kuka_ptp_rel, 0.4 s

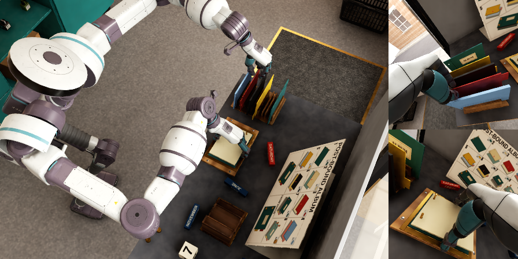R joints 125 21 -85 104 52 -98 93, 774 73 898, 3 1 -100, 97 -26 2, 111, tips 21 -10 153, 29 122 156, 6 121 155. L joints -48 115 98 101 74 -71 34, 813 379 986, 0 0 -100, -100 6 0, 2, tips 21 -42 154, 24 -75 155, 9 -54 93. Torso joints 276. Base. Camera 845 -683 2372, -14 47 -87, 97 25 -1

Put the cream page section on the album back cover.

R: PTP_REL {A1 0.08, A2 -0.02, A3 0.09, A4 -0.03, A5 0.09, A6 -0.08, A7 -0.07}
R: GRIP(113.0)
R: SET_thumb({thumb_x 0.4, thumb_y -14.5, thumb_z -3.1})
R: SET_index({index_x 0.3, index_y 2.5, index_z 0.0})
R: SET_middle({middle_x -0.1, middle_y 5.8, middle_z -0.6})
L: GRIP(0.0)
L: SET_thumb({thumb_x 0.2, thumb_y -8.6, thumb_z 0.1})
L: SET_index({index_x 1.7, index_y 9.6, index_z 0.3})
